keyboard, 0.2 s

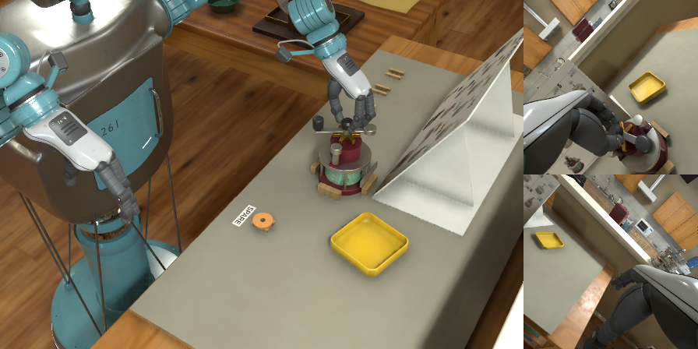R -247 629 640, 0 100 0, 83 0 -55, 96, tips 15 -12 123, 21 106 124, 4 106 125. L 142 780 983, -1 100 0, -77 -1 63, 17, tips 15 -31 124, 24 -62 126, 6 -63 125. Base. Camera 944, -2 68 73, 100 3 0

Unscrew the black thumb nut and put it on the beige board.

L> q23 x15
